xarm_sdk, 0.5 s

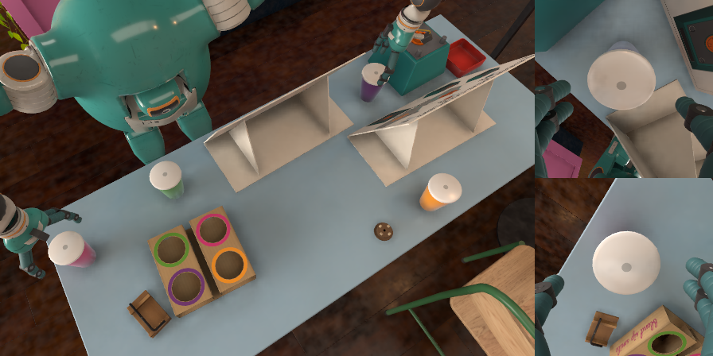R 365 -350 904, 0 1 -100, -68 74 1, 118, tips 0 -68 145, 12 67 147, -12 67 146. L 295 596 906, -10 -14 -98, 83 -56 -1, 101, tips 0 60 145, 12 -58 147, -12 -58 147. Base. Camera 786 -31 1706, -38 20 -90, 48 88 -1
right.set_servo_cartesian([365.3, -349.9, 904.5, 179.6, 0.5, -137.4])
right.set_gripper_position(793)
right.move_thumb(0.0, -67.8, 145.5)
right.move_index(11.5, 66.8, 147.1)
right.move_middle(-11.5, 67.0, 146.4)
left.set_servo_cartesian([294.6, 596.3, 906.3, -179.7, 10.1, 56.0])
left.set_gripper_position(679)
left.move_thumb(0.0, 59.5, 145.2)
left.move_index(11.5, -58.2, 146.8)
left.move_middle(-11.5, -58.3, 146.8)
base.move(0.0, 0.0, 0.0)

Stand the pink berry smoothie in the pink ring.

right.set_servo_cartesian([364.7, -350.0, 871.3, 179.6, 0.5, -137.4])
right.set_gripper_position(683)
right.move_thumb(0.0, -60.8, 145.5)
right.move_index(11.5, 55.8, 146.1)
right.move_middle(-11.5, 60.5, 146.5)
left.set_servo_cartesian([294.5, 596.3, 906.3, -179.7, 10.1, 56.0])
left.set_gripper_position(676)
left.move_index(11.5, -58.7, 146.7)
left.move_middle(-11.5, -58.0, 146.8)
base.move(-0.1, 0.0, 0.0)
